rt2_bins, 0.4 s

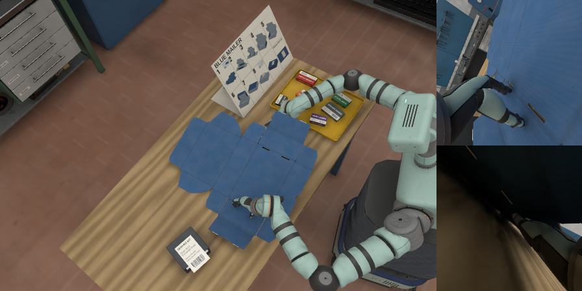R 704 -53 -11, 33 42 -85, 52 67 53, 25, tips 47 87 62, 23 120 82, 3 129 86. L 659 269 16, 9 19 -98, -94 34 -2, 60, tips 9 -9 107, 17 -78 107, 3 -84 106. Base. Camera 462 708 1423, 25 -42 -87, -93 -34 -10

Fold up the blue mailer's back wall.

0 128 128 128 128 128 128 174 128 128 128 127 129 127 129 127 130 127 127 143 85 134 144 2 128 134 127 128 124 127 128 126 128 128 128 128
